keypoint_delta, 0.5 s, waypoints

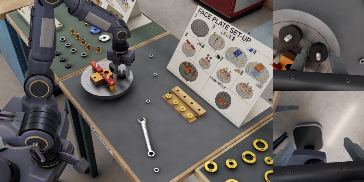R -197 736 414, 0 100 0, -35 0 -94, 110. L -75 967 1090, 0 100 0, 91 0 -42, 47. Base. Camera 1046, -1 70 71, 100 1 0

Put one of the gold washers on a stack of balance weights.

R500500500 L529447488491501505510501493 B500500500
